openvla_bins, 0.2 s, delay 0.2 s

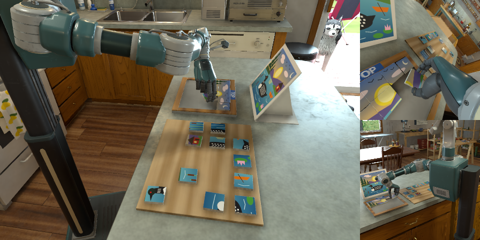R 111 -97 962, 2 82 58, 19 56 -81, 46, tips 15 14 124, 24 74 125, 7 75 125, -10 42 56, -22 41 52. Base. Camera 1472, -2 -81 -58

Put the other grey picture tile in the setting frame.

130 128 131 128 142 138 82 128 128 128 128 128 128 128 128 128 128 128 128 128 128 128 128 128 128
